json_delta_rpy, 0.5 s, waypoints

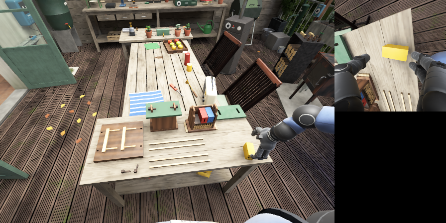R 506 -567 112, 29 -9 -95, -91 27 -30, 107, tips 0 -66 177, 15 64 178, -15 64 178. Base. Camera 130 -20 864, 68 -7 -73, -11 -99 -1

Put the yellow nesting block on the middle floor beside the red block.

{"arm": {"position": {"x": 0.8, "y": -1.2, "z": -68.5}, "rotation": {"roll": 0.0, "pitch": 0.2, "yaw": -0.1}, "thumb": {"thumb_x": 0.0, "thumb_y": 0.1, "thumb_z": 0.0}, "index": {"index_x": 0.0, "index_y": 0.3, "index_z": -0.1}, "middle": {"middle_x": 0.0, "middle_y": 0.3, "middle_z": 0.0}}, "base": {"forward": -0.1, "left": 0.0, "turn_left": -0.1}}
